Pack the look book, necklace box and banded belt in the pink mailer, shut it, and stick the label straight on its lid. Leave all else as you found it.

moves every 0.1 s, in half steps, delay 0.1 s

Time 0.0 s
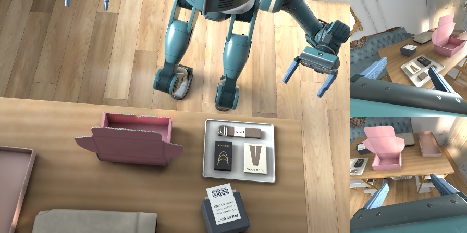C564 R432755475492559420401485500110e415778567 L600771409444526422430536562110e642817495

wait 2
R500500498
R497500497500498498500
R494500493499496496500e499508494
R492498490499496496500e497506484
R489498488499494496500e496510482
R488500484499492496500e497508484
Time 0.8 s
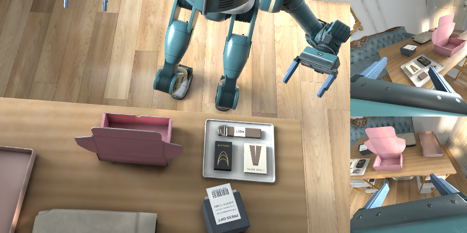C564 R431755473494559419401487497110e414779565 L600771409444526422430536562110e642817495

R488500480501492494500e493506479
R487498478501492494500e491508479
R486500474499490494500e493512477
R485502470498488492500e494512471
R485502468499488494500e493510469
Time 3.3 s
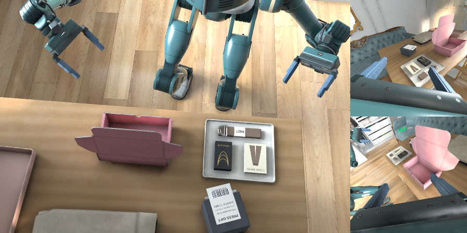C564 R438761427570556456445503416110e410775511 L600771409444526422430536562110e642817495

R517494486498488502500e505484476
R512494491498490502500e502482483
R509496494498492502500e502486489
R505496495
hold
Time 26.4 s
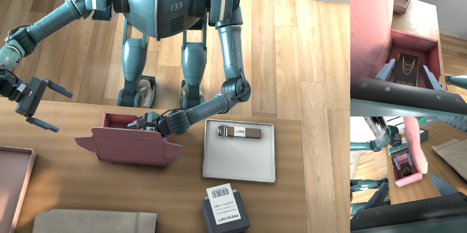C564 R417778393579557480475500403110e370789465 L465813387425566505507500600070e557808429

L566430504500492502500
L592460507501486504500
L606478508501484504500
L606484508501484504500e582516538
L608488509501486504500e579516542
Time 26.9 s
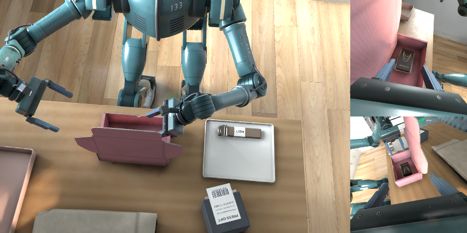C564 R417778392579557480475500403110e370789465 L484797389423564498498500600070e572804431

L608494509501490504500e575512545
L608498507
L608504507500500502484
L608510507500504502500
L610514507500508500500
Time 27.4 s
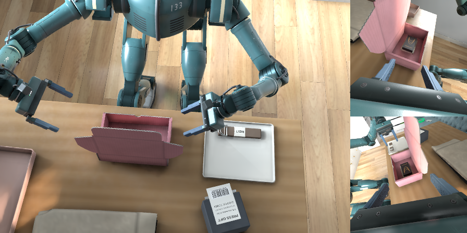C564 R417778393579557480475500403110e370789465 L513795391422562492490500600068e592806443

L610516507500510500500
L608518507500510500500
L608518507500510500500
L608518507502512500500
L608518507502512498500
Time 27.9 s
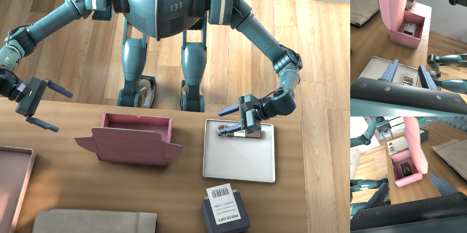C564 R417778393579557480475500403110e370789465 L543799393421561498498500600054e605805455

L604516508500510498500e528474525
L590514507500508500500e527468523
L569512506500506500500e521468514
L539506502e511480506
L515502501500502498500
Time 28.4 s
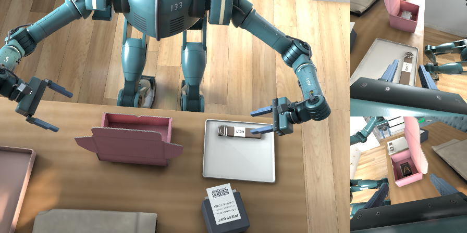C564 R417778393579557480475500403110e370789465 L568803395421561506507500600054e611798461

hold
hold
hold
L482520502
L464540504
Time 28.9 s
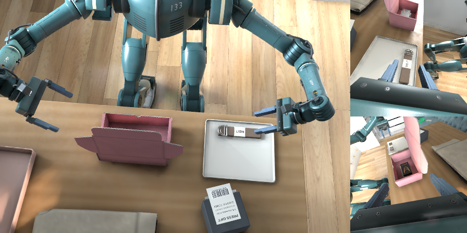C564 R417778393579557480475500403110e370789465 L570803395422562506508500600054e612797462

L452554506
L451554509
L460550506
L474542504
L486538501
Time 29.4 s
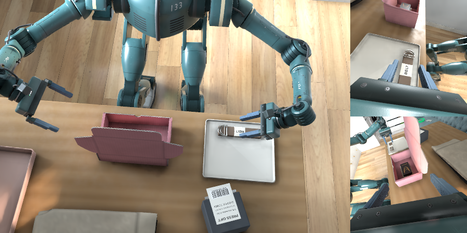C564 R417778393579557480475500403110e370789465 L559816397422562506508500600054e612803465

L492536502
L496522501
hold
L500500500
L502500500500502500495
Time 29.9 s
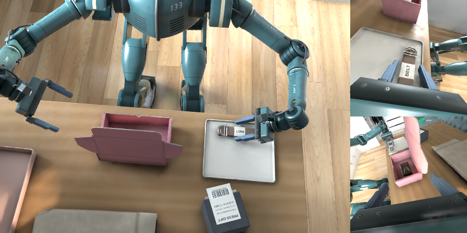C564 R417778393579557480475500403110e370789465 L557823397422562506508500600054e611805466

hold
L500500500
L500500500500500500495
L500500500
L500500500500500500495
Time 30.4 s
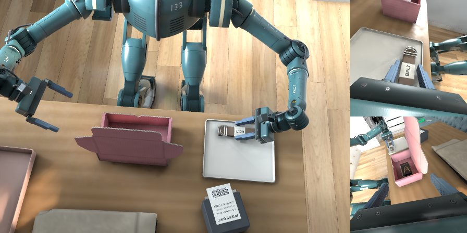C564 R417778393579557480475500403110e370789465 L557823397422562507509500600044e611805466

hold
L500500500500500500495
hold
L500500500500500500495
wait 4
L500468500
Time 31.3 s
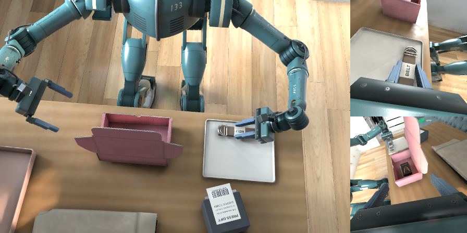C564 R417778393579557480475500403110e370789465 L557823397422562507509500600035e611805466

L498432500
L485410499
L469410497
L439430493
L412454490
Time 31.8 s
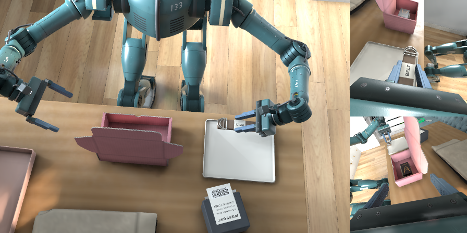C564 R417778393579557480475500403110e370789465 L554806397422562507509500600035e610801461

L399472489500498500500
L397478487
L397482487
L395484490
L395488490
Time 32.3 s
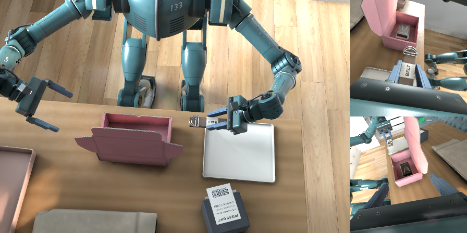C564 R417778393579558480475500403110e370789465 L528798394422562506508500600035e600802448

L395494490
L395500490
L398504491
L396508492500498502500
L396512492
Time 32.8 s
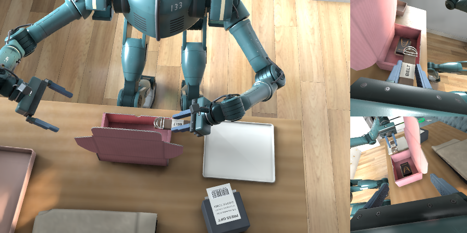C564 R417778393579558480475500403110e370789465 L499797391422562506508500600035e584802436

L396512492
L398510493
L413508494
L433506494
L462504496
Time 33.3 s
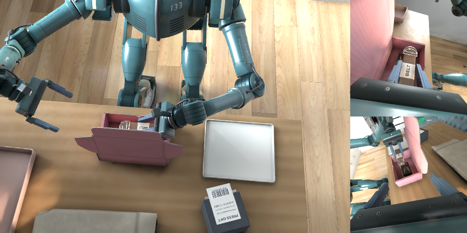C564 R417778392579557480475500403110e370789465 L472800389421562506508500600035e566802428

hold
L500500500
hold
hold
L501526496
L500550492
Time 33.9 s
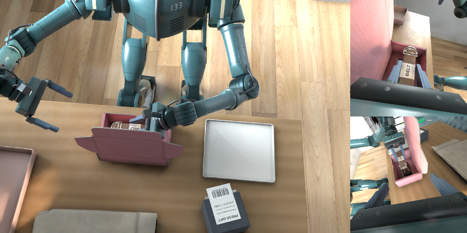C564 R417778392579557480475500403110e370789465 L467800389421561506507500600035e562802427

L500558490
L499550494
L499540496
L500530498500500500512
L502516500
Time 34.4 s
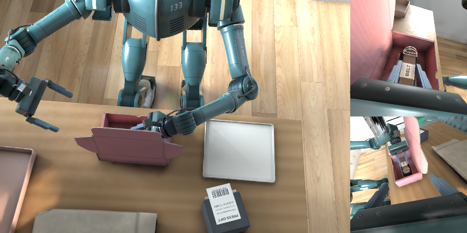C564 R417778392579557480475500403110e370789465 L467813387421561506507500600035e563807430

hold
L500500500
hold
hold
R510494492500498500460 L511464502
R519490484500496500460 L523428501
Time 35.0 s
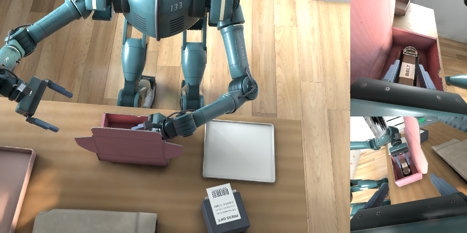C564 R417778393579557480475500403110e370789465 L467815387421561506507500600047e563808430

R524486480498496500460 L543412499
R524488478498496500460 L562416495500500500479
R527484476500494500460 L584432490500500502500
R531484473500492500460 L597448487501500504500
R533482472498494500460 L603458486501500506500e551492518
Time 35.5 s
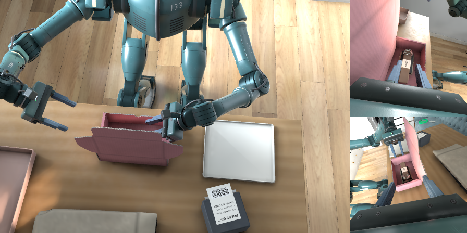C564 R424774386580557484480500402067e375787458 L484794386421561506507500600031e571799429

R533482472498494500463 L603458486
R532482470500494500500 L600456478501500504500
R532484470500494500500 L595452467
R532484470498494500500 L588448454
R531482473498494500500 L582446445502500500500
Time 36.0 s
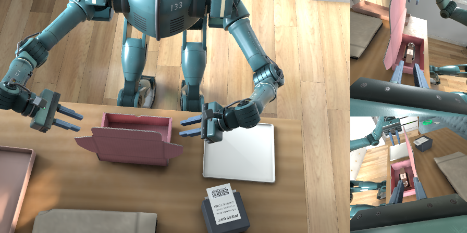C564 R432769379581557488486499401026e385781448 L511782379418558506507500600026e582794432

R526484476498494500500 L579446440
R521488481 L575446439502500500500
R519492484500496500500 L560454448502500500500
R517490484 L548462457
R512494489500498500500 L531478473
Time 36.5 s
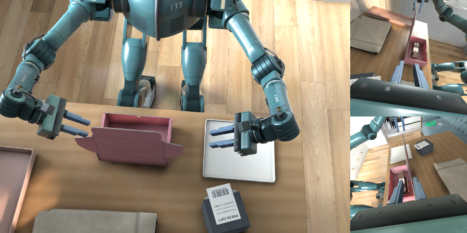C564 R439766373582557491491498400026e393774442 L530768365418557508508498600026e576774427

L512490489
hold
hold
R500500500
hold
hold
